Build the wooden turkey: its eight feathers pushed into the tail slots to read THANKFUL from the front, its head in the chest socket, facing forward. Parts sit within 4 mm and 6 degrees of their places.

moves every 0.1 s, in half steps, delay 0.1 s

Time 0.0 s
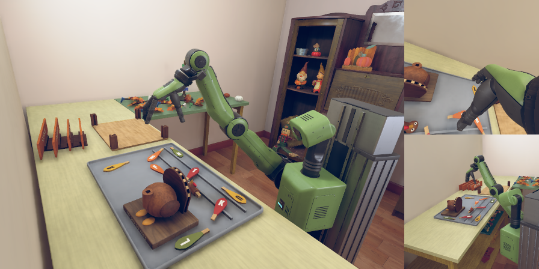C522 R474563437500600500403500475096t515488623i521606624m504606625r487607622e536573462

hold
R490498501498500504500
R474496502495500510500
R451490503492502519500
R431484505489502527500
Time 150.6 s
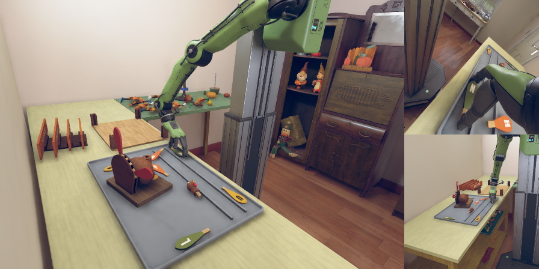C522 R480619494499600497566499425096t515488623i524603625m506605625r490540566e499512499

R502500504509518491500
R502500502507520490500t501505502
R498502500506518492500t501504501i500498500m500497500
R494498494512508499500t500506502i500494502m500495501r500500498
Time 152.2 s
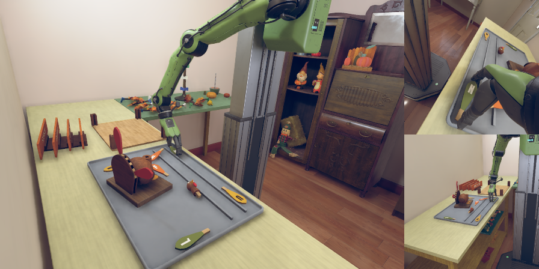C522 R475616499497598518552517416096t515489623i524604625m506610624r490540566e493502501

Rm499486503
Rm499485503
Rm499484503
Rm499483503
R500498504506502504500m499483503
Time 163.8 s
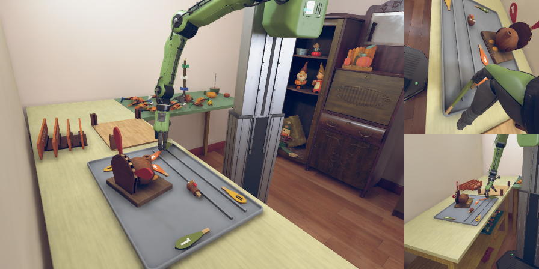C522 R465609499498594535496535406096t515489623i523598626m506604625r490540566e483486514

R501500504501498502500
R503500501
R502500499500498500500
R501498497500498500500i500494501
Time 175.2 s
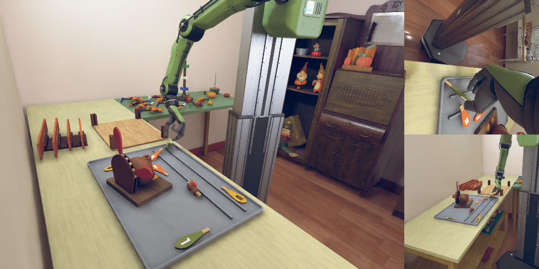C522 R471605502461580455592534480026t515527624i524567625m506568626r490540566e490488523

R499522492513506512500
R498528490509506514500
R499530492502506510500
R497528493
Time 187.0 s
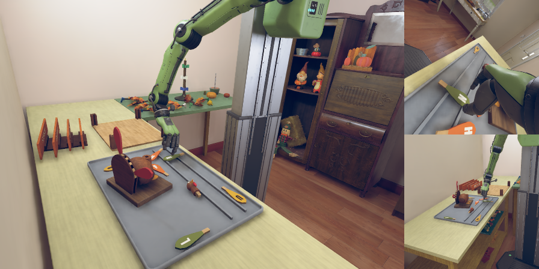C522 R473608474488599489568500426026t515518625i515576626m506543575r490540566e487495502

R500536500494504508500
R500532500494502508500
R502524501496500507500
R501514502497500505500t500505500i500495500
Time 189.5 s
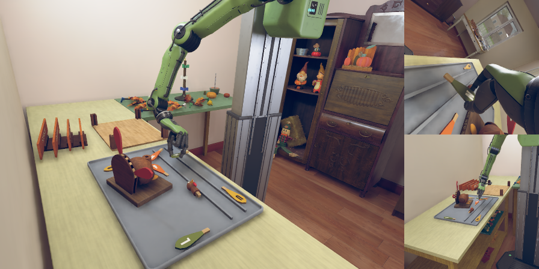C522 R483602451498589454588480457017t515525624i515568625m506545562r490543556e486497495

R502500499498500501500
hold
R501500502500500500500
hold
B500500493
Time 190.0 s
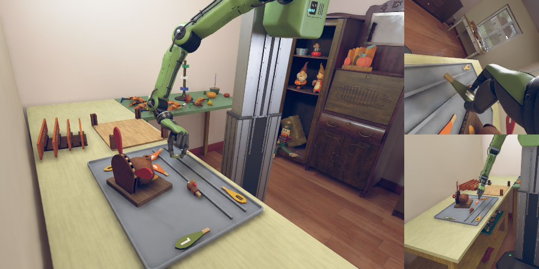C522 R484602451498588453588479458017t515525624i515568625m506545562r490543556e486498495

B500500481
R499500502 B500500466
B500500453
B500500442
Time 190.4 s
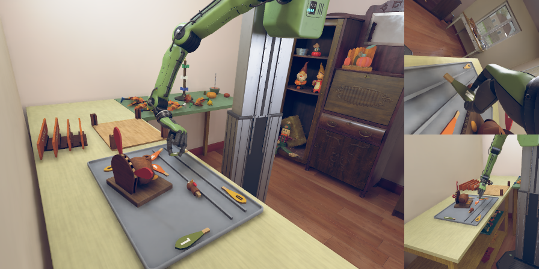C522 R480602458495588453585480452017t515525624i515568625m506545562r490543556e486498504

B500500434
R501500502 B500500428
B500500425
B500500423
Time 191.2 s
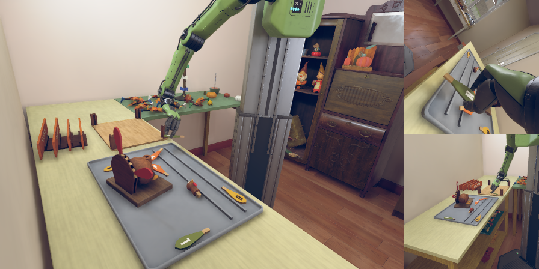C522 R469602505476588459558479421017t515525624i515568625m506545562r490543556e493498544

B500500457
R500500497 B500500470
B500500484
R498498496
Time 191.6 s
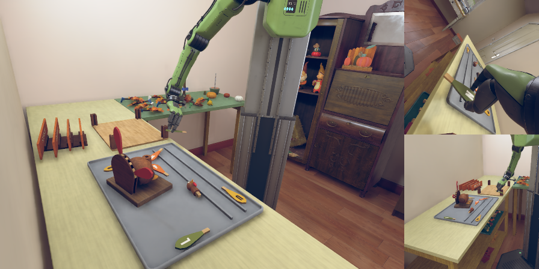C522 R470602518472588462549479415017t515525624i515568625m506545562r490543556e498498553

R500498497
hold
hold
hold
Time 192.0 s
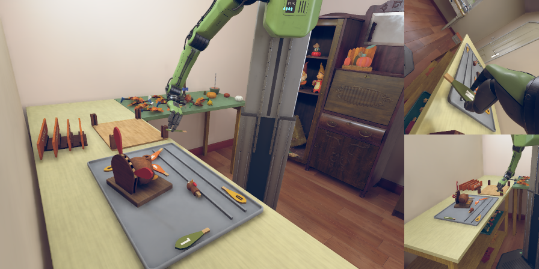C522 R470602518472588462549479415017t515525624i515568625m506545562r490543556e497498553

R499496483493494505500t501525492
R496492462487488512500
R492486435477482520500
R491480416472478526500
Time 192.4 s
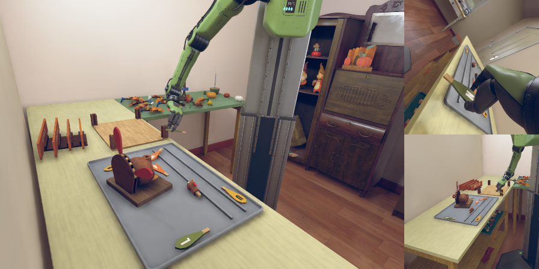C522 R469600513469584455555477420017t514525624i515568625m506545562r490543556e497500550

R488474403467476532500
R489470396464476535500
R490468394463480537500
R490466394462482538500
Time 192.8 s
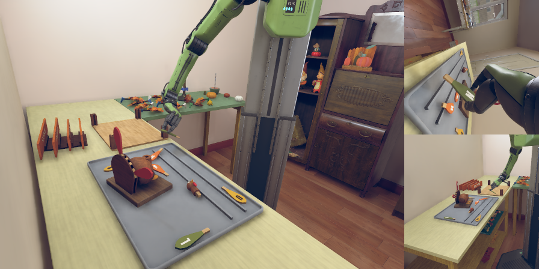C522 R467594491462561431573475437017t514525624i515568625m506545562r490543556e495505544

R490464394463486540500
R490460394465488541500
R490458394465492541500
R490456394466496539500
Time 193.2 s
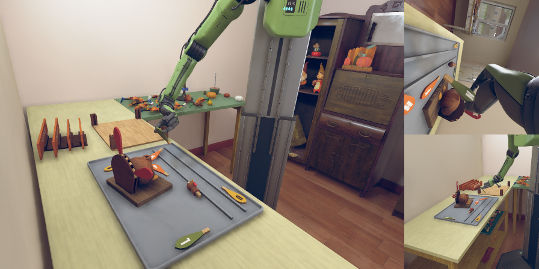C522 R464586470457532416585482450017t514525624i515568625m506545562r490543556e495509537

R491456397466498539500
R491454397466502539500
R491452397469504539500
R490450394469508539500
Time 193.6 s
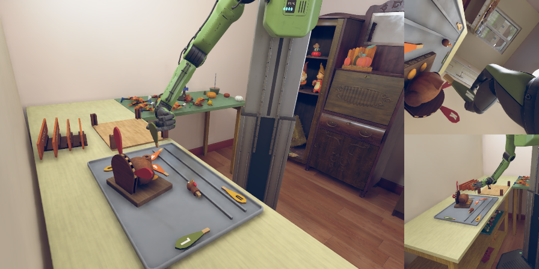C522 R462573445454492412589497454017t514525624i515568625m506545562r490543556e495517524

R489450396472512539500
R485454398477514536500
R474468404489518528500
R467486416500520518500
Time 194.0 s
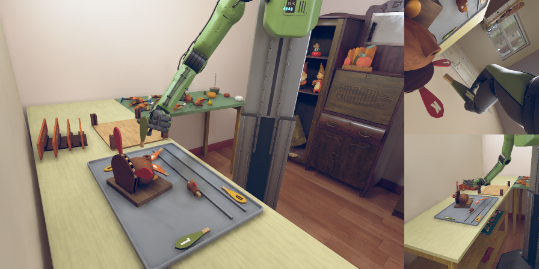C522 R459562423452463420583512445017t514525624i515568625m506545562r490543556e495521510

R470508446510516503500
R480522475515512492500
R491518495512506492500
Rt503525493
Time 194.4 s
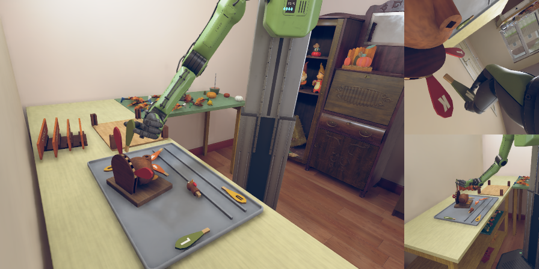C522 R453564413445468423576517438017t514525624i515568625m506545562r490543556e495522506

hold
hold
hold
R492502493505502491500
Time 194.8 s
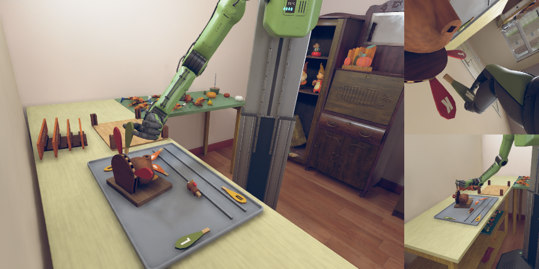C522 R453564413444469423576518438017t514525624i515568625m506545562r490543556e495522506

R485504490509502484500
R487504491508502488500
R494504498504502495500
hold
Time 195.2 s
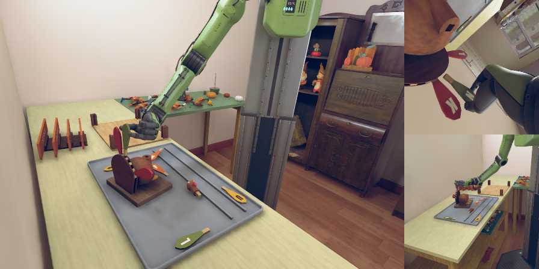C522 R450566412441477422577515437017t514525625i515568625m506545562r490543556e494521506

hold
hold
R500502500t504525492i504476492
R500504500497502500500
R498506499498502499500
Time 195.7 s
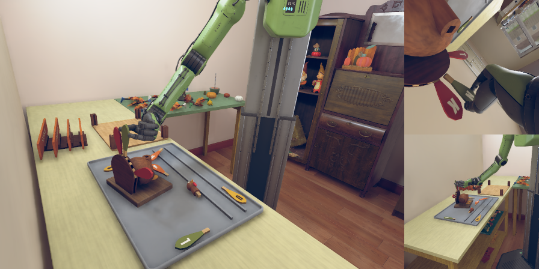C522 R450566412441477423576515437017t515525625i515568625m506545562r490543556e494521506

R498506499
R500506500501502498500
R500506500
R499508502503502500500
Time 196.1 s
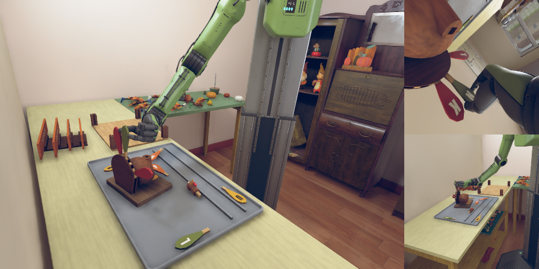C522 R450567412440477424576514436017t514525624i515568625m506545562r490543556e495522505

R499510502
hold
hold
R497508503
hold
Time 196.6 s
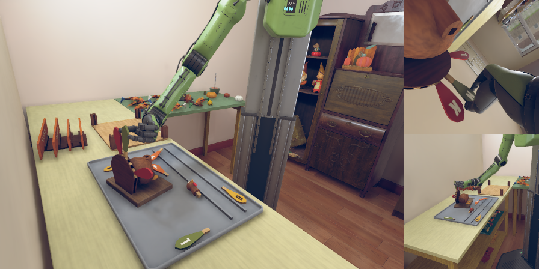C522 R450567411440477424575514436017t513525624i514568625m506545562r490543556e495522504

hold
hold
R500502503
R502498504500498500500
R502496504499498502500
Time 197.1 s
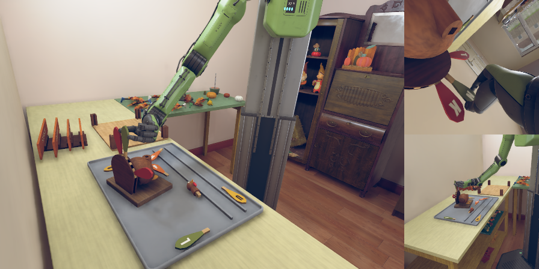C522 R450567411440477423576514436017t514525624i515568625m506545562r490543556e495522505

R500494503499498502500
R502492501499498502500
hold
hold
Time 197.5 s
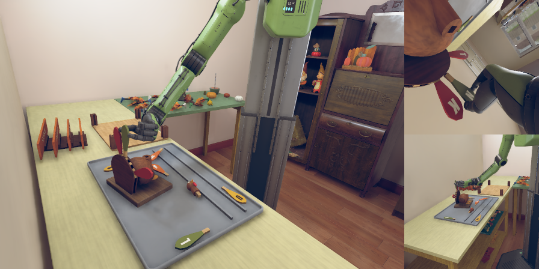C522 R450566412441476423577514437017t515525624i515568625m506545562r490543556e494522506

hold
hold
R503496500503500505500
R503494500505500510500
hold
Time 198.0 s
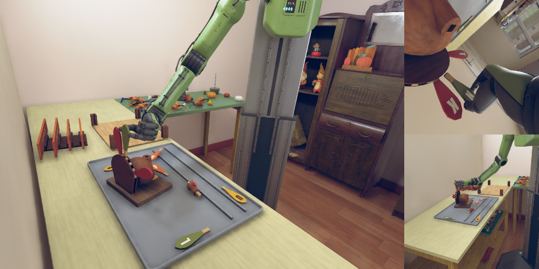C522 R451565412442476422576517438017t515525624i515568625m506545562r490543556e494521507

R500500500
R500502500
hold
hold
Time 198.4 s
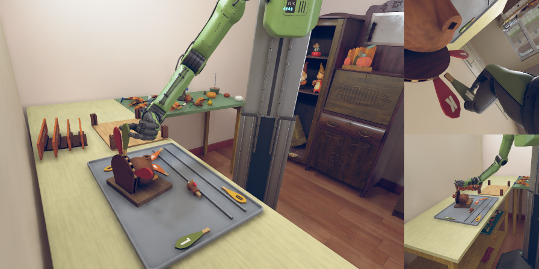C522 R451565412442475422576519438017t515525624i515568625m506545562r490543556e494521507

hold
R498504499501502498500
R498508499
R498508499501502498500
R498506499501502498500
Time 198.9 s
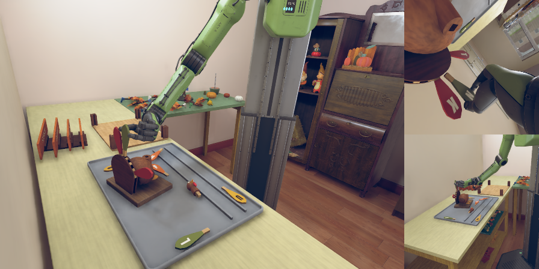C522 R450566412441476423575519437017t515525624i515568625m506545562r490543556e494521507

R498506499
R500506500500502500500
R499508502503502500500
R499508502
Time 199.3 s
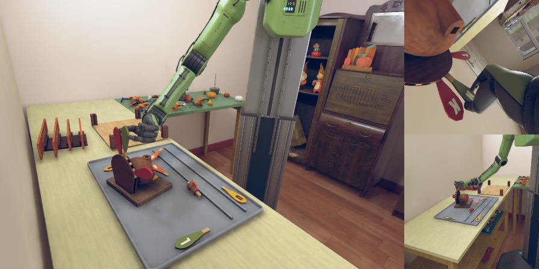C522 R450567412440476423575518436017t514525624i515568625m506545562r490543556e495522506

R499508502
R499506502
hold
hold
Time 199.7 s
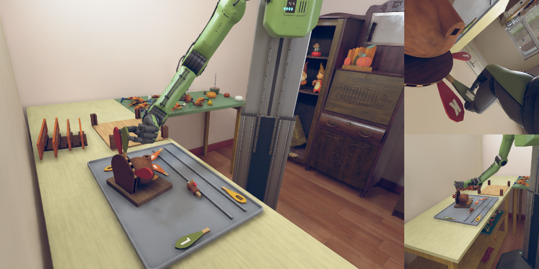C522 R450567411440477424574519436016t514525624i514568625m506545562r490543556e495522506

R499504504502500494500t501513497i502487497
R500504506503498490500t500501500i500499500
Rt500498500i500501500
Rt501497500i500502500
R499502502501500498500t501497500i500503500
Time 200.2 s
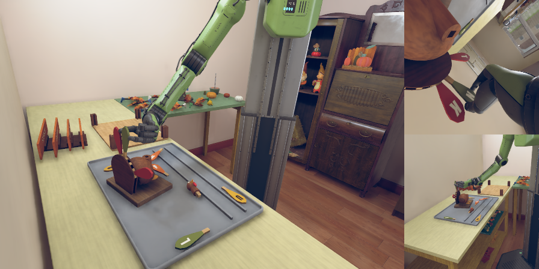C522 R450568412439481423576516436020t513523624i514571626m506545562r490543556e494521507

R500498500t501497500i500503500
R500496500499500502500t501497500
R502496501497500503500
R501488498492498506500
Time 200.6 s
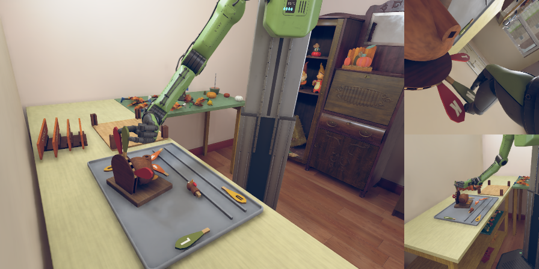C522 R450568412439481423576516437024t514521624i514573626m506545562r490543556e494521507

R503476497484496513500t501505500i501493500m500498512r500497510
R504470495480494517500t501513500i501487500
R504470495480496517500t501505500i501496499
R503480497487498512500t501507499i501492498m500501502r500500502
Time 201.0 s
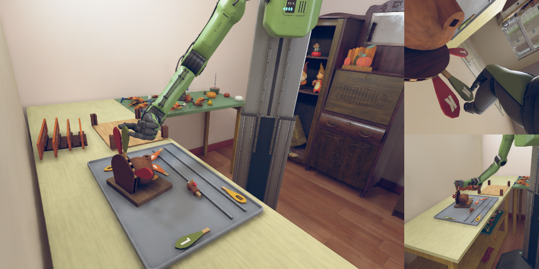C522 R451562412444467424576516437012t515527625i515565626m506543573r490540565e494522503

R503490497493500505500t500502500i500496500m500501501r500500501
R501498498t500503500i500497500
R500502500t500503500
R499508502503502497500t500506498i501494498m500500499r500500499
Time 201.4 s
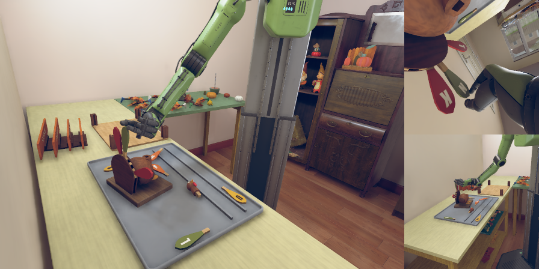C522 R451560411446461425576516437007t515531624i516561625m506544574r490540566e495522502

R499512502507502495500t500502500i500500501m500499500r500501500
R499514502508502494500t500504499i500497499m500500499r500500499
R499516504508502494500t502510497i501490496m500500497r500500497
R499516504508502494500t503512496i502487495m500500497
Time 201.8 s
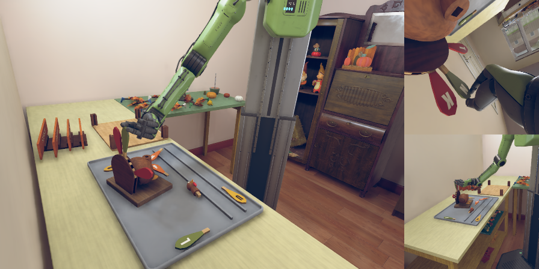C522 R451562411444466425576516436003t514534624i516560625m506544574r490540565e495522503

R499516504508502494500t503509497i502491497m500500497r500500497
R497516503509502492500t503509497i502490497m500500497r500500497
R497516503509502492500m500500497
Rm500500497r500501497
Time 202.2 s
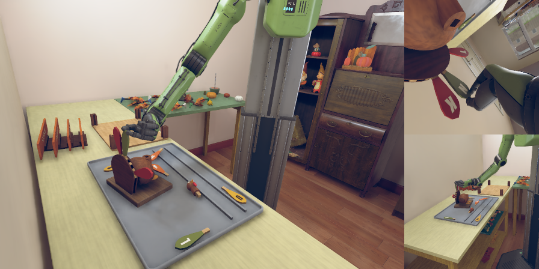C522 R450565411442471424576516436000t514536623i516558624m507544570r490540561e495522504

R499510504t503509498i501491497m500500497r500501497
Rt503508498i501492497m500500497
Rt504507499i501493498m500500497r500501498
Rt504505499i501494498m500500497
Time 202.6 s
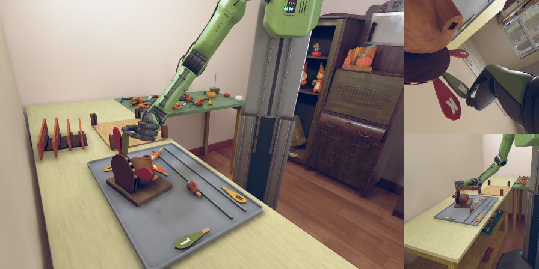C522 R450565411441473424576516436001t514535623i516558625m507544566r490541558e495522504

Rt504504499i501496499m500501498r500501499
R500504503t503502499i500497499
R506488505500494503500t501501500i500499500m500500501
R515474510497488503500t499500500i500501500r500499500
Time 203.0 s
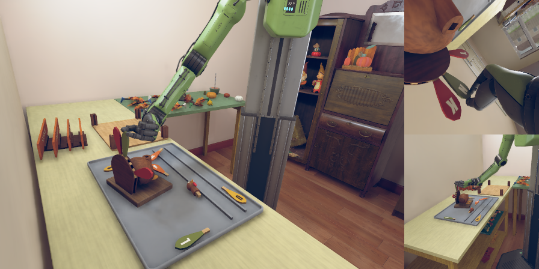C522 R451565411441474423576516437003t514534624i516559625m507545563r490542556e495522505

R531472516503484487500t499498500i500503500
R544486522515484468500t500489500i499511500m500500502r500499504
R548510518526492451500t501485501i499514501m500497505r500499505
R542530510532504441500m499499507r500499506
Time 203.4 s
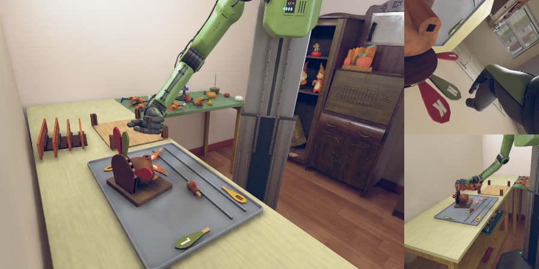C522 R458562415447487416584508446012t514528624i515566625m507544566r490541559e492517518

R533540502534514439500i500506500m499500506r500499505
R527540499534520439500m500501505r500500504
R526536501530524441500m500500502
R523532504526526448500m500500502
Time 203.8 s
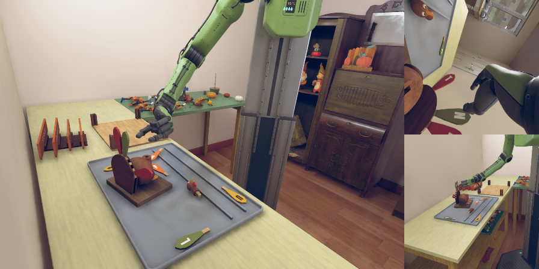C522 R464571415442527423577488438024t515519625i515574625m506543573r490540565e493516522

R517524504520524459500r500500501
R511516502513518472500
R504508501507510485500
R502502501
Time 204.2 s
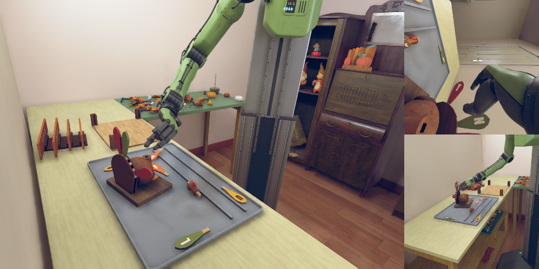C522 R468578416443555439560477423025t515519625i515575625m506543574r490540566e495517524

hold
hold
B500500498
B500500489
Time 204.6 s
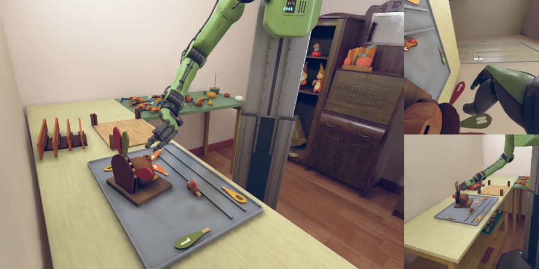C522 R468578417444557440558476422025t515519625i515575625m506543574r490540566e495517524

B500500473
R499500502 B500500455
B500500442
B500500437
